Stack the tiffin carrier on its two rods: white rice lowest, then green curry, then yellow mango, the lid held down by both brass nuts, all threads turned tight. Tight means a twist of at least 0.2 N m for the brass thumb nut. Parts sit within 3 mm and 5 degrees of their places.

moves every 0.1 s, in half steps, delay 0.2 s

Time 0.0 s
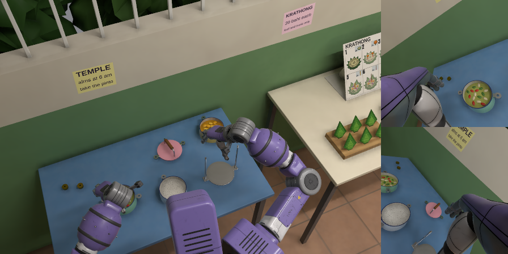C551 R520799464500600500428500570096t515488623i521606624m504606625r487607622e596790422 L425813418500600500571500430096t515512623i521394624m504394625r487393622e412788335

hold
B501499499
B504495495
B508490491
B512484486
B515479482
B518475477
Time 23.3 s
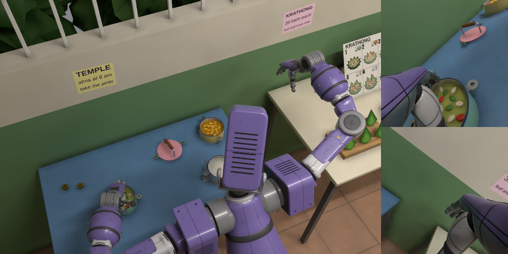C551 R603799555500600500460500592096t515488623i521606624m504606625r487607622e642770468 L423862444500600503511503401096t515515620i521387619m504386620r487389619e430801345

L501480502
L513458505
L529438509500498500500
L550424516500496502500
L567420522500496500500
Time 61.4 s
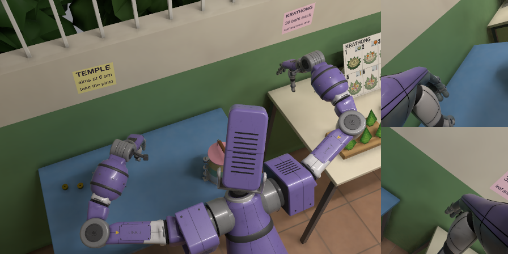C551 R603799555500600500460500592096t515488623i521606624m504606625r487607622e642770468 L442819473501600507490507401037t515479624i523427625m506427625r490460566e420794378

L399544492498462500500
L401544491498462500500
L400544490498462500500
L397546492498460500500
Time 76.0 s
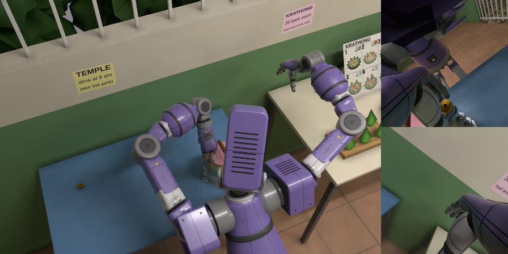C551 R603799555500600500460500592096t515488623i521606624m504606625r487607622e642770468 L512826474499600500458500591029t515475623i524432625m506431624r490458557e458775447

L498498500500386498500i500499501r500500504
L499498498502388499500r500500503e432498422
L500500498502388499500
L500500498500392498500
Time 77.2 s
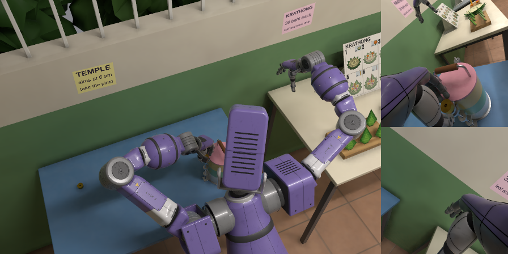C551 R603799555500600500460500592096t515488623i521606624m504606625r487607622e642770468 L512826474500600499448499415031t515476624i524430626m506430625r490460566e438757412

L501500502502396500500e539520584
L502498500500392500500e557524598
L502500499500388500500
L502502499500386502500
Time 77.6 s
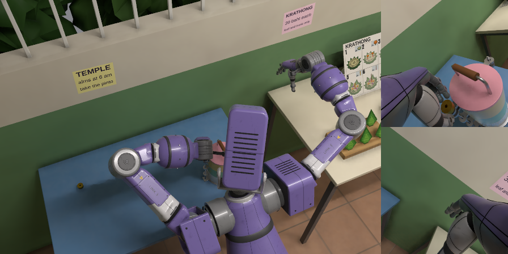C551 R603799555500600500460500592096t515488623i521606624m504606625r487607622e642770468 L512825474500600500513500401031t515476624i524430626m506430625r490460566e443759423

L500502498500388502500
L500502498498390501500
L499502498498396501500
L500504498498410501500e557496526
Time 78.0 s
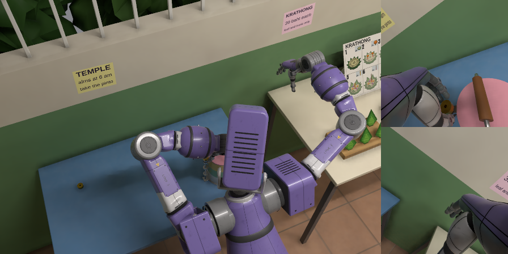C551 R603799555500600500460500592096t515488623i521606624m504606625r487607622e642770468 L512825474501600501580500440031t515476624i524430626m506430625r490460566e460758438

L500504498500440502500
L502500500500472502500
L500500500
hold
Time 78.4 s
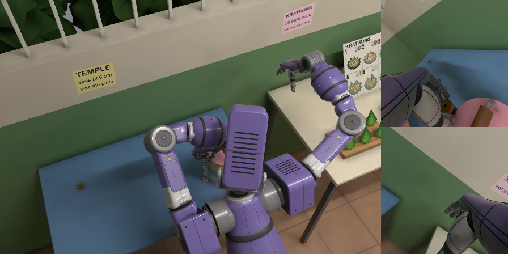C551 R603799555500600500460500592096t515488623i521606624m504606625r487607622e642770468 L512826474500600500600500491031t515476624i524430626m506430625r490460566e472757444

hold
hold
L500500500500504498500t500498501i500505500m500502501
L500500500500508498500t500496501i500506500m500504501
L500500500500512500500t500496500i500506499m500505500
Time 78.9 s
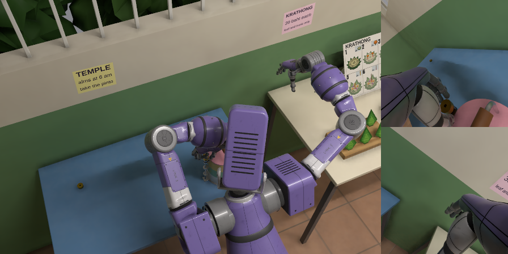C551 R603799555500600500460500592096t515488623i521606624m504606625r487607622e642770468 L512826474499600500600501492031t515476624i524430626m506430625r490460566e472757445

L500500500500518502500i500502500m500503500
L500500500500532500500t501490497i499506498m500504498r500500499
L500500500500546500500t502482495i499510498m500507497r500500497
L500500500500566500500t501484495i499509497
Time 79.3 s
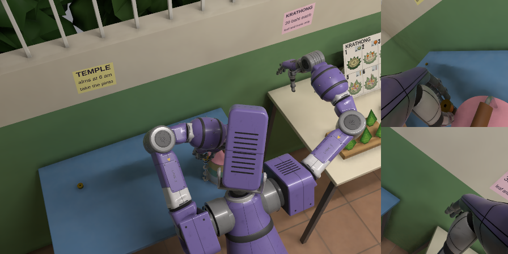C551 R603799555500600500460500592096t515488623i521606624m504606625r487607622e642770468 L512826474500600500599500483023t515473625i524435626m506435625r490460566e471757444

L500498500500584500500t501482495i499510497m500507498r500500497
L498500500500600500500t501481494i498510496m500507497r500500497
L498500500500608500500t501479493i498511496m500508496e400548461
L500498500500610500500r500500497
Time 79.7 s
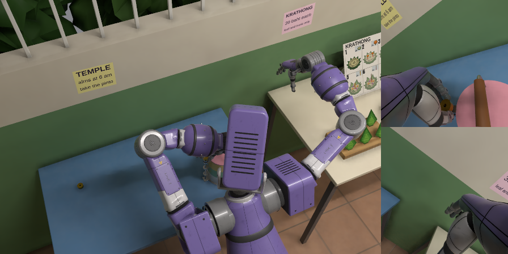C551 R603799555500600500460500592096t515488623i521606624m504606625r487607622e642770468 L512826474500600500575500434019t516471624i524437625m506437625r490460562e463758441

L500498500499612498500
L498500500500612498500m500508497r500499497e408562428
L498500500500610500500t501480493
L500498500500606500500
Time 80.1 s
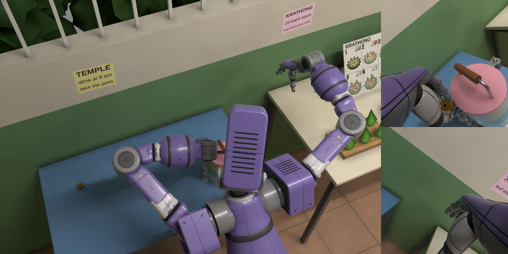C551 R603799555500600500460500592096t515488623i521606624m504606625r487607622e642770468 L512826474500600499506499400019t516470624i524437625m506437624r490460559e443769431

L500498500499602498500t501482494i498511497m499508497r500499498
L500498500499602498500t501483495m499507497
L500500500499600498500i498510497r500499499e493564513
L500500500500602498500t500484495r500499500
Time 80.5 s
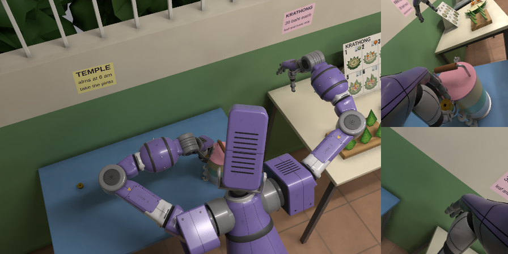C551 R603799555500600500460500592096t515488623i521606624m504606625r487607622e642770468 L512826474499600500435499424019t516470624i524436625m506436625r490458556e431781420

L500500500500610500500
L500500500500612500500t500485495m501506498
L500500500500614500500
L500498500500612500500e564516577
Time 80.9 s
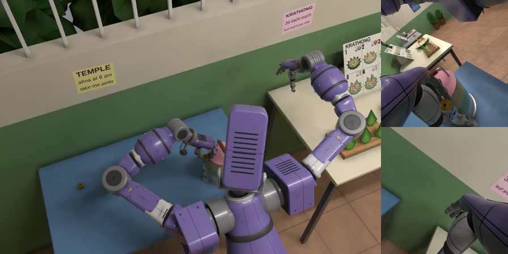C551 R603799555500600500460500592096t515488623i521606624m504606625r487607622e642770468 L512826474500600500401500488019t515470624i523436625m505436624r490457556e432793426

L502498500500614502500e572494575
L502500500500612502500
L500498498501612502500e576476560
L500498498502612500500e573442546
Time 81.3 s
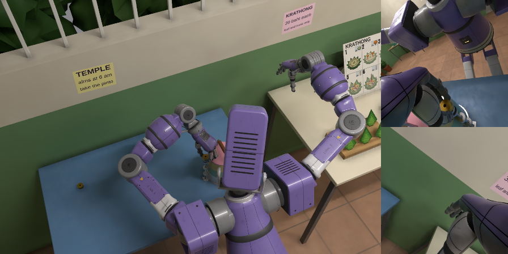C551 R603799555500600500460500592096t515488623i521606624m504606625r487607622e642770468 L512826474500600500422500563019t515470624i523437625m506436625r490457556e444797441

Re500498500 L502498500501610502500e571416531
L500498500501600502500e567416522
L500498498501586502500e553432511
L500498498501558502500e534450502
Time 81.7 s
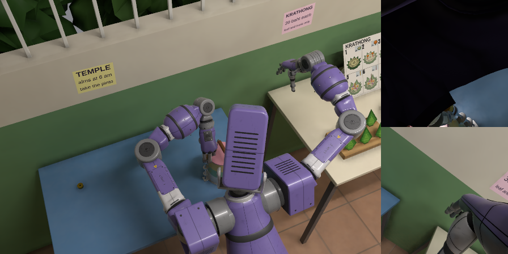C551 R603799555500600500460500592096t515488623i521606624m504606625r487607622e642769468 L512826474501600500491500600019t515471624i523437625m506437625r490457556e458787451

L499498498501528502500
L498498500
hold
Li499508498
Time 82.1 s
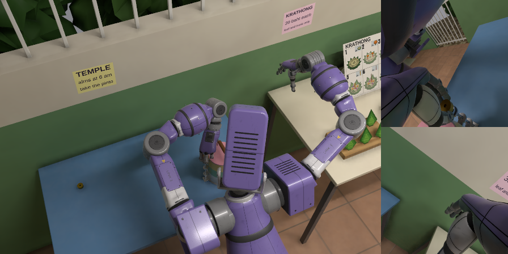C551 R603799555500600500460500592096t515488623i521606624m504606625r487607622e642770468 L512826474500600499525501597019t515471624i523437625m506437625r490457556e466778452

Lt500492498i500504499m500502499
L500498500502496500500t500501500i499500500m500499500e501486496
L500498500500490500500i500499500e499484494
L500498500500488500500t500502500i500498500m500499500
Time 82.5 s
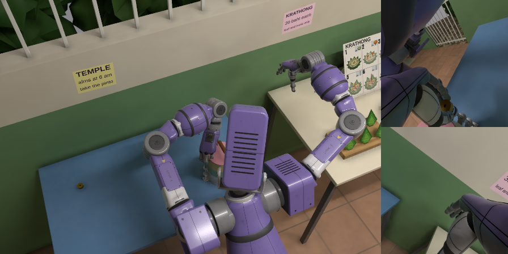C551 R603799555500600500460500592096t515488623i521606624m504606625r487607622e642770468 L512826474500600500525500597020t515471624i524437625m506436625r490457556e466778452

L500498500500476500500t500502500i500498500m500498500
L500496500502462500500t500503500i500497500m500497500
L498498500500442500500i500497500m500497500e471492483
L498498500500422500500i500497500m500497500r500501503
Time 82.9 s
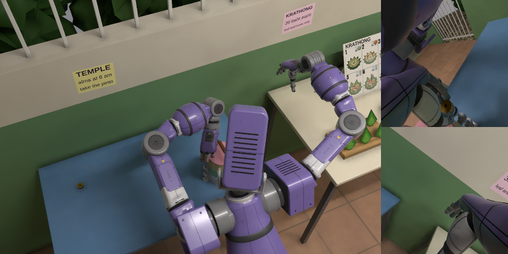C551 R603799555500600500460500592096t515488623i521606624m504606625r487607622e642770468 L512826474500600500512500599025t515474624i524434626m507434625r490457556e465776451

L500498500500406500500i500497500r500501505e443496464
L500500500500394498500m500498500r500501505
L498500500500390498500r500501505e419520445
L498500500500388498500r500501505
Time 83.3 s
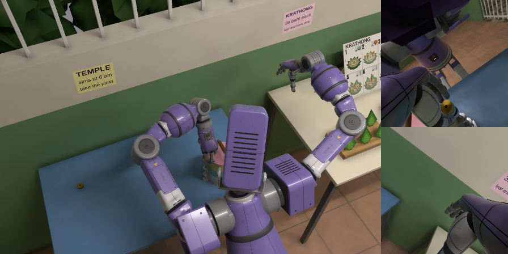C551 R603799555500600500460500592096t515488623i521606624m504606625r487607622e642770468 L512825474499600500455499589031t515476624i524430625m507431625r490458560e457775446

L498500500500386498500r500501504
L500500500500386500500
L500500498500390498500
L500500498502392499500e462478427
